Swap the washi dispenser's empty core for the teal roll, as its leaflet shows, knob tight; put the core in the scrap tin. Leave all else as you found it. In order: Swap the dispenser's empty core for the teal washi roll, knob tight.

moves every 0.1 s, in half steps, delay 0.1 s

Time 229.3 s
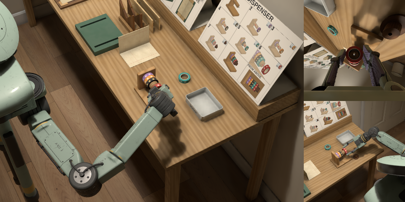C550 R508874574496562578425550456048e447856465

R523500468486492481500
R513500486478488475500
R507500497475488472500
R506500499475488471500
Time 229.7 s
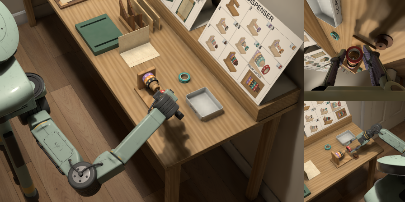C550 R513873567500570572435554447048e448853465

R507500497477488471500
R507502497477488473500
R507502497475488472500
R507502497475488472500
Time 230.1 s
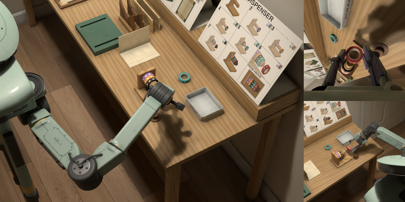C550 R514874567510580559452555432048e449845465

R507502495477488471500
R507504495477488471500
R509504498477488473500
R509504498477488473500
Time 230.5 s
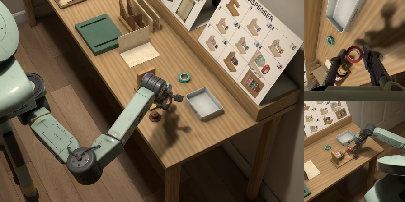C550 R516874566523586546470551419048e449837466

R507506497475488472500
R507506495475488471500
R507506497477488471500
R507506497477488473500
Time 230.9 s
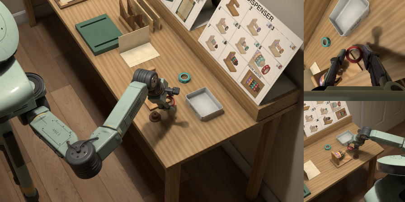C550 R517875565537587533488539409048e449830468

R509506498477488473500
R509508498477488473500
R507508497477488473500
R507508497475486471500
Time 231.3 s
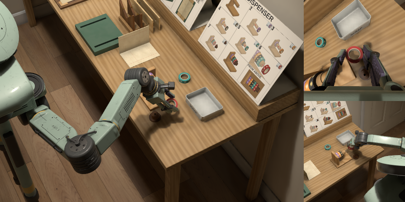C550 R519877565552582522503524403048e449825469

R507510497475488471500
R507512497478488475500
R504520499485492483500
R502528498490494488500
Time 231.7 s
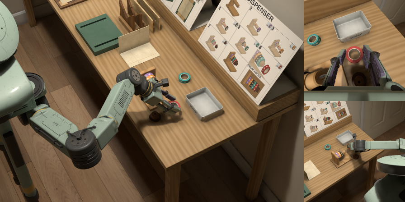C550 R521879564566573514515506401048e449822471

R502534500495498493500
R500532500
R500520500
R500508500
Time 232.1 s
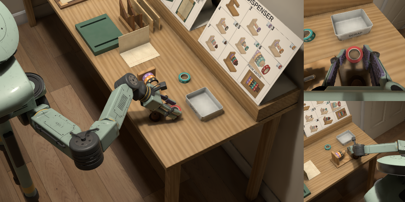C550 R521886564570570513518500402048e451825472

hold
hold
R500500500500500500514
hold
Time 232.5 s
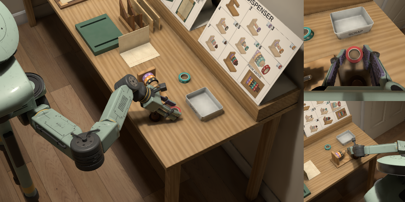C550 R521887564570570513517500402048e452826472

hold
hold
hold
hold
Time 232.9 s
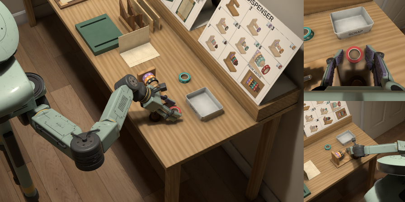C550 R521887564571570513518500402062e452826472

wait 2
R498472500502500502487
R498448500503502505500
R496456499511506515500
R495480503520510524500
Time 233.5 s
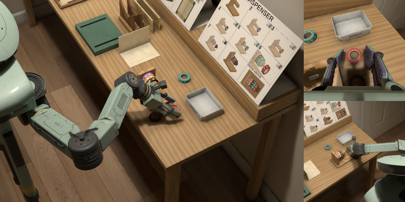C550 R521881564569571513517502401057e450823471

R495494503523512527500
R493496503523512527500
R491498502523512527500
R491498504525512528500
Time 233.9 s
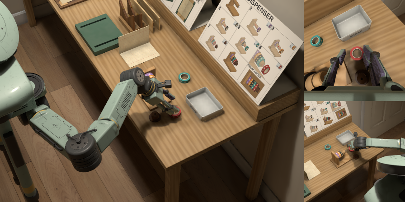C550 R520878564557580519507519402049e449825470

R493498505523512527500
R493496503523512527500
R491496504523512529500
R491496502523512529500
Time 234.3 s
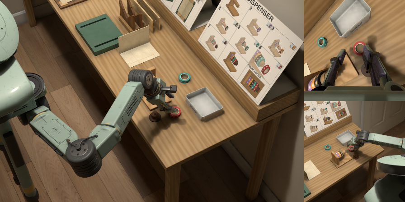C550 R518878565542586530492536407050e449830468

R493496503523512527500
R493496503523514527500
R493496505523512527500
R493496505525512528500
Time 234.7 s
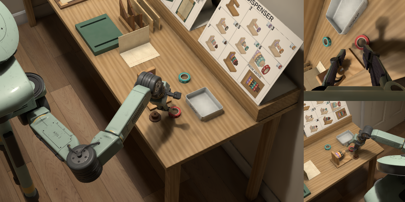C550 R516877566527587541475548416049e449836467

R493496503523512527500
R491496502523512527500
R491494504523512529500
R493494503525514529500
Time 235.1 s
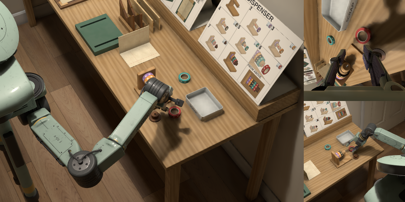C550 R514876567514583554457555428050e449843465

R493496503525514528500
R493496505525512528500
R493494505523512527500
R493494505523512527500
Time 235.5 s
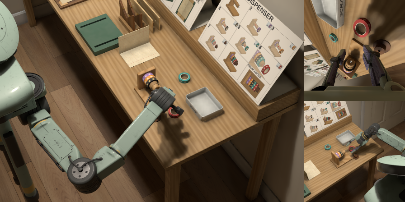C550 R513875567503574568439555443049e448850465

R490496510520510524500
R486496520514508519500
R479498533508504510500
R475500542
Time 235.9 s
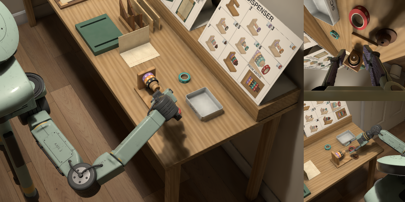C550 R511873570497563577426550456049e447856464

R475502544
R478502536
R488500520
R496500507
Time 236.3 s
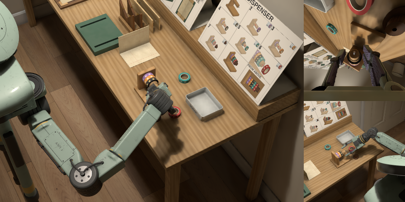C550 R505874578496562578425550456050e448856465

hold
hold
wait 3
R498500502
R495500503500500500481
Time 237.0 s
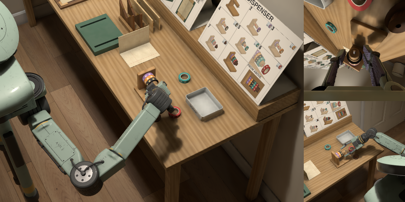C550 R505874579496562578425550456050e449856466

hold
hold
hold
hold
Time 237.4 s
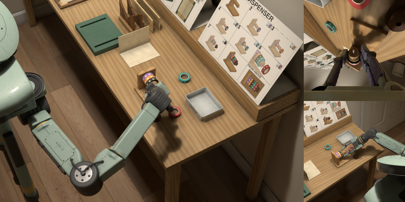C550 R504874580496562578425550457036e448855465

hold
R500500500500500500493
hold
hold
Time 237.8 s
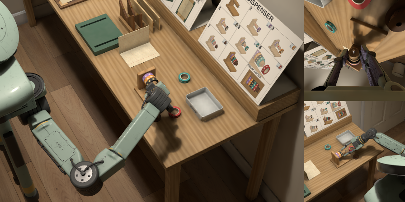C550 R504874580496562578425550456035e448855465

hold
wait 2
R508500489
R517500477
R524500462
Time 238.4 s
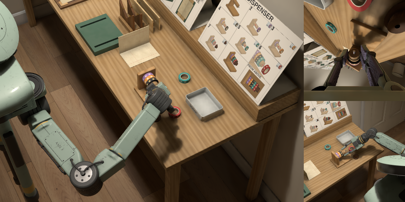C550 R506874578496562578425550456035e448856465

R528500455
R533498456495496493500
R536496464491490484500
R535496480486486477500
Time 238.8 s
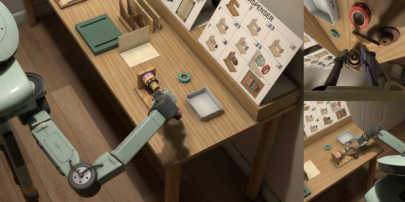C550 R512873569497564577428552454035e447856464

R529496496483486474500
R526496503481484472500
R526494503482484470500
R526496503484484470500
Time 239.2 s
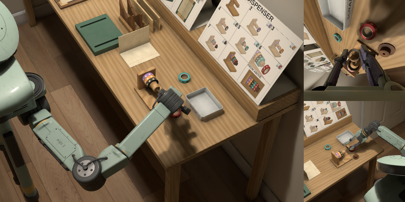C550 R518872568501573569445558440035e451851467

R526496503484484470500
R528498504484484470500
R528498502484484470500
R526498503483484472500
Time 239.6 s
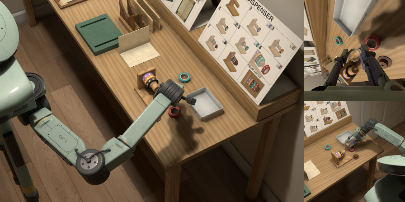C550 R524872569510579560466560427035e454845470

R526498503483484472500
R526500503484484470500
R526500503484484470500
R526500503484486470500
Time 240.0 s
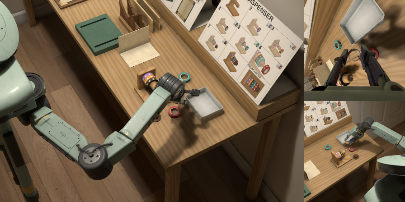C550 R530872569521583552489555417035e457841473

R528500502484484470500e508492510
R528500502484484470500e508494510
R526500503483484472500
R526500503484484470500
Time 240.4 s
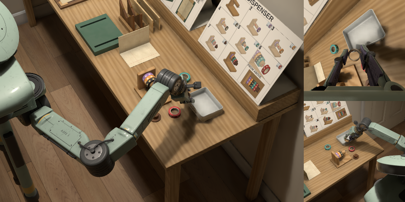C550 R536872570533583545510544411035e458839474

R526502503484484470500
R526504503483484472500
R526504503484484470500
R526504503484484470500
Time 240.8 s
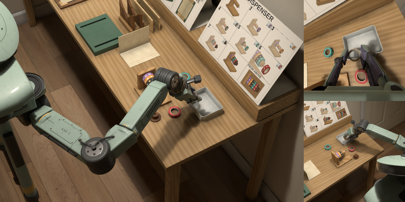C550 R541872571546580540529529409035e459837476

R526502501483484472500
R528504504483484472500
R526506503485486473500
R520504502488488477500
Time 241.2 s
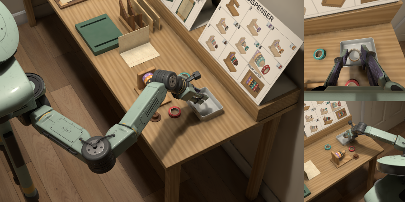C550 R547873571557574536544510411035e459837476

R514502501491492484500
R506500501496496491500
R502500500
R500500498500500500500
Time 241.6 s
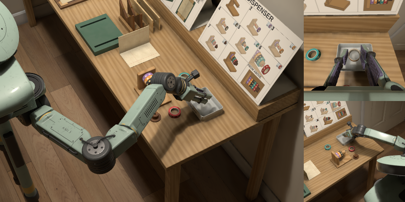C550 R550874572563569536549500413035e459837476

hold
R500500500
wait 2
R507518504
R517534506
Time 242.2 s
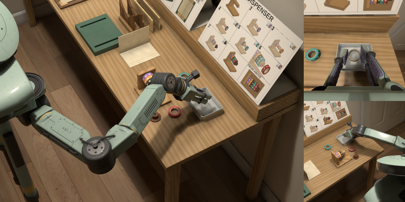C550 R550874572563569536549500413035e459837476

R519544508
R515540507
R507534504
R504526501
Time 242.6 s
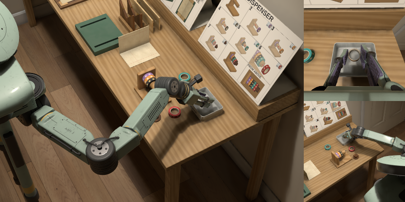C550 R553882573562569536549500413035e462842478

R500514500
hold
R498500500
hold
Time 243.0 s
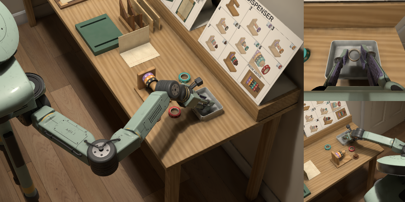C550 R554885573563569536549500413035e462844478

R500500500500500500511
hold
hold
hold
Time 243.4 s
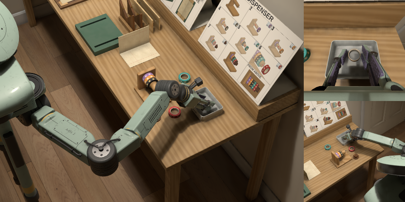C550 R553885573563569536549500413046e462844478

hold
hold
R496476497
R490450498500498500518
R476436509500494500500
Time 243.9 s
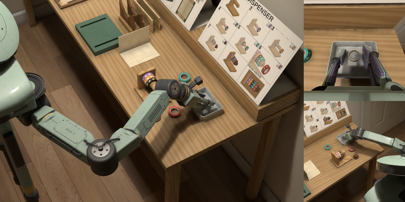C550 R553882573563569536549500413046e462843478

R466446528500490500500
R460468557500484500500
R459490583500478500500
R460506596500474498500
